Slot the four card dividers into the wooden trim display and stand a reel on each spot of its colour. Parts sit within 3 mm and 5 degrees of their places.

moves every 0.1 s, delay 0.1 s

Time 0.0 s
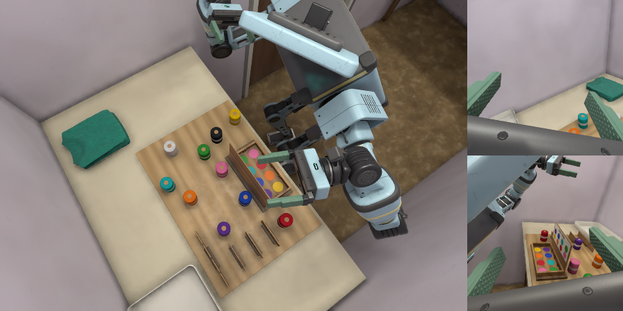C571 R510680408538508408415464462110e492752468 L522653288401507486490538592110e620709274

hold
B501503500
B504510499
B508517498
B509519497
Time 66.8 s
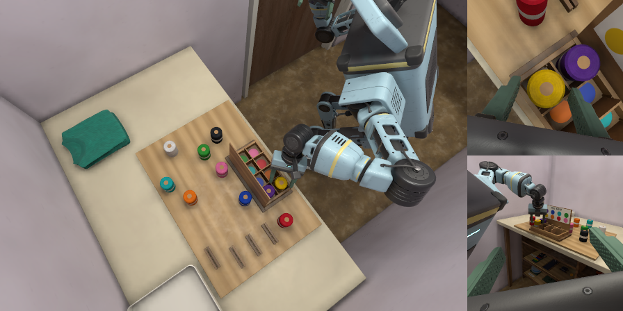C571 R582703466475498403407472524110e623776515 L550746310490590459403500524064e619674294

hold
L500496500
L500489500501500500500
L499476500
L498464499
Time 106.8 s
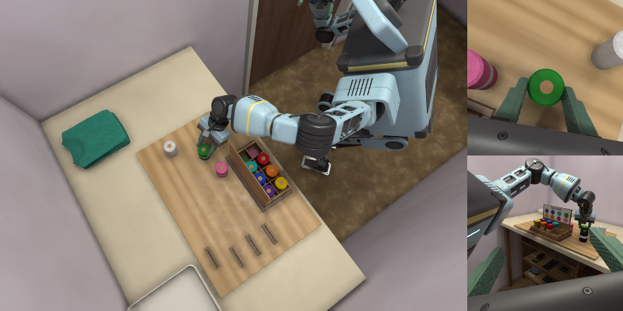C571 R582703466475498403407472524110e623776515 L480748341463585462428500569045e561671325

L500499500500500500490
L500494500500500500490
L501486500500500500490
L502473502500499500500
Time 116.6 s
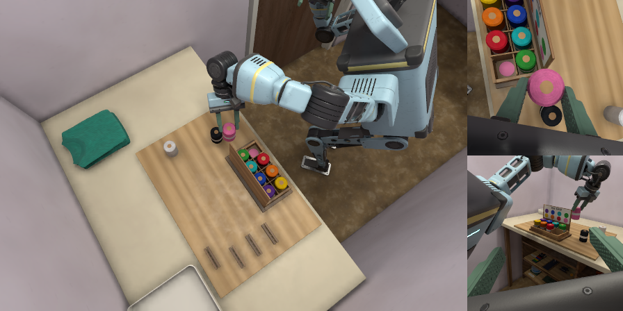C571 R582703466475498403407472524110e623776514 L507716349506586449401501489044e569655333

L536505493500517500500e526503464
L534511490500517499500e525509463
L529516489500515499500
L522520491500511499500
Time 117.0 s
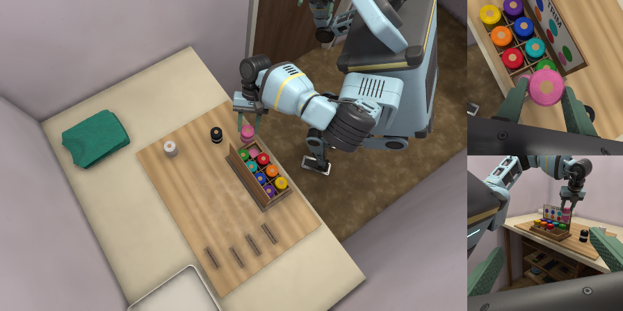C571 R582703466475498403407472524110e623776515 L523719346492586449401500515044e580658318

L515519494500507499500
L507514497
L502508499
hold
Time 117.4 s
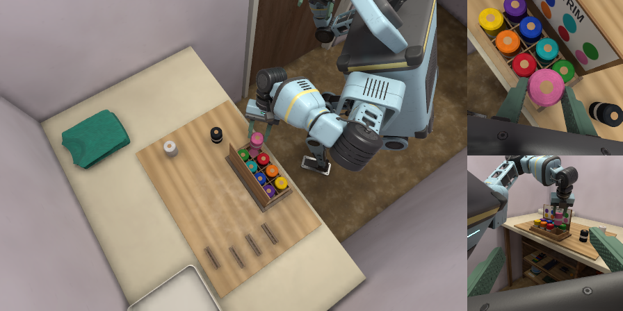C571 R582703466475498403407472524110e623776515 L528726344488586450403501524044e582662313

L500501500
hold
hold
L499505499
L499511499
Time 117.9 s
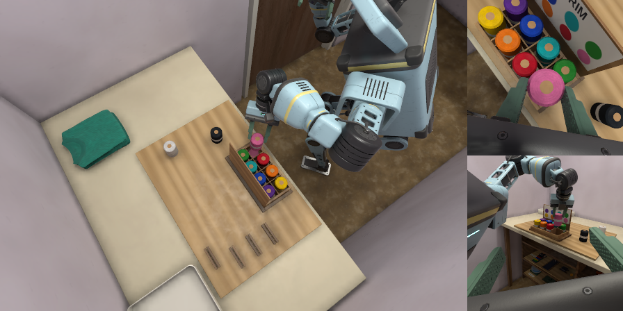C571 R582703466475498403407472524110e623776515 L528727344489586450403501524044e581662313

L499520499499500500500
L499526499
L499527500
L499524500
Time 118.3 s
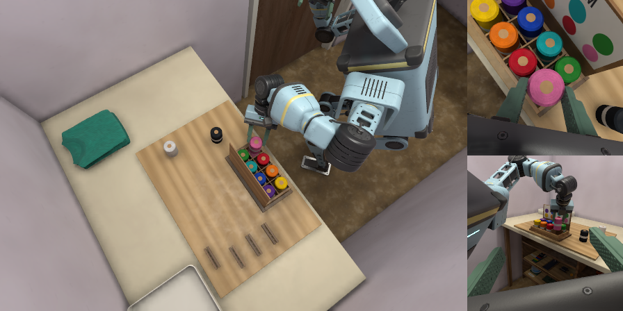C571 R582703466475498403407472524110e623776515 L528737344489585449403501524044e578665313

L500520500
L501516500
L500511500
L500507500
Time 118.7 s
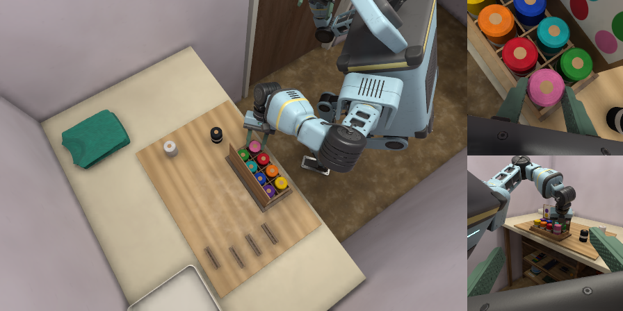C571 R582703466475498403407472524110e623776515 L528745343489585449403501524044e575667314

L500503500
hold
hold
L500501500500500500510
L500501500500500500508
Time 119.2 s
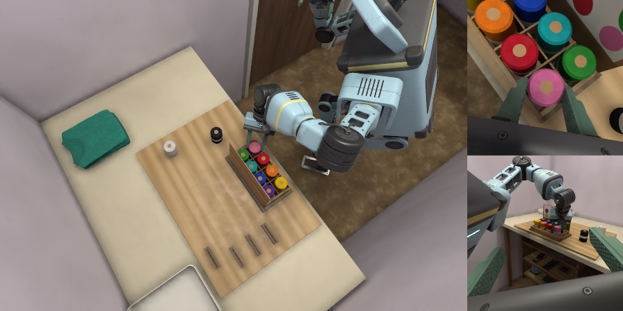C571 R582703466475498403407472524110e623776515 L528746344488585449403501524044e575667314

hold
hold
L500497500
L500492500
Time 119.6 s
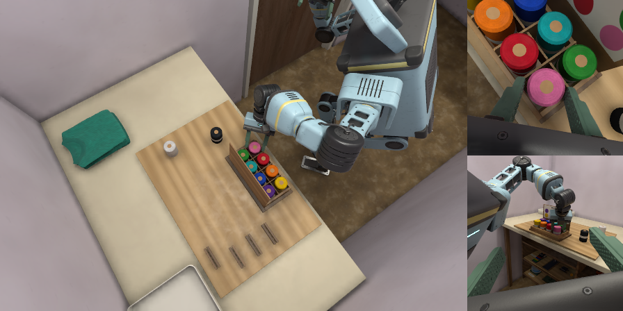C571 R582703466475498403407472524110e623776515 L528746344489585449403501524052e575667314

L500482500
L500470500
L502461501
L504455503
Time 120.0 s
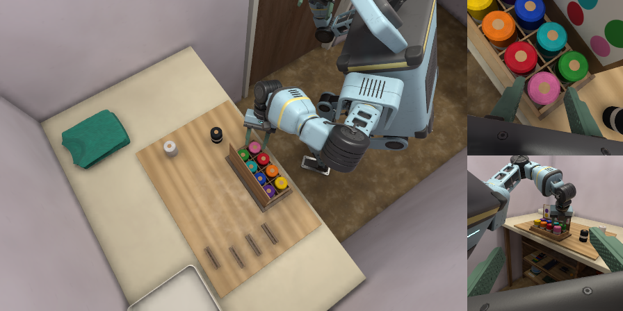C571 R582703466475498403407472524110e623776515 L528736344488585449403501524052e579663313

L505453504
L506454504500500500500
L506459504e512489502
L506467503
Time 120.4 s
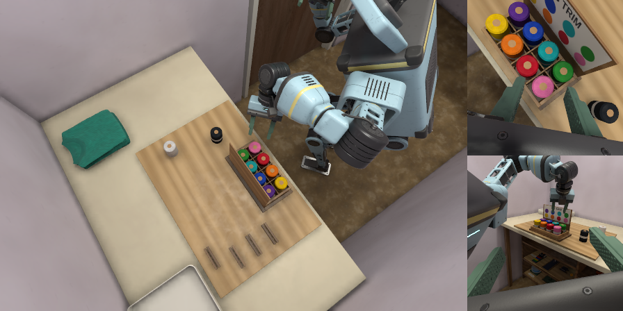C571 R582703466475498403407472524110e623776515 L530716345488586450403500524052e586657314

L504477502
L502485502
L501492501
hold
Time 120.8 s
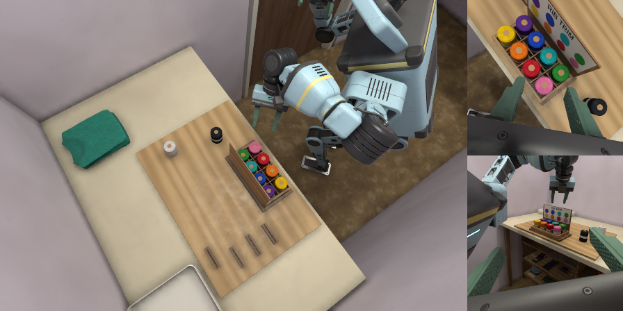C571 R582703466475498403407472524110e623776514 L531706346488585449403501524052e588654316

hold
hold
hold
hold
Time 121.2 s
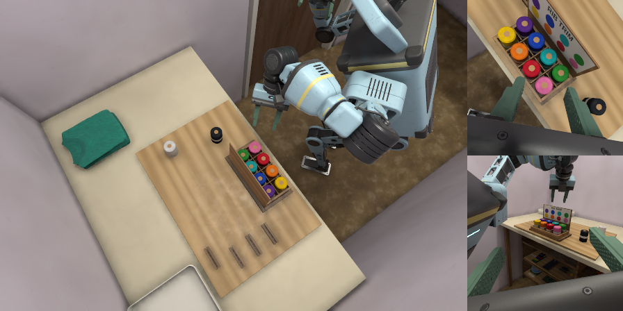C571 R582703466475498403407472524110e623776515 L531706346488585449403501524052e588654316

hold
hold
hold
hold
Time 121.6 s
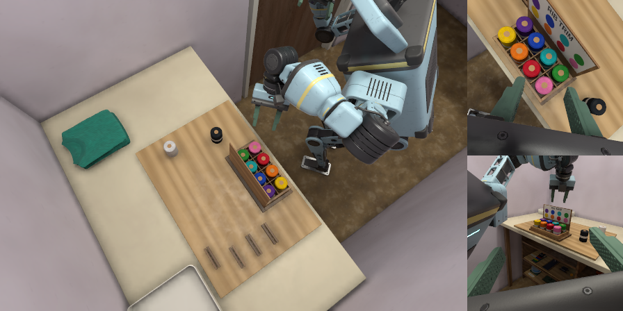C571 R582703466475498403407472524110e623776515 L531706346488585449403501524052e588654316

done
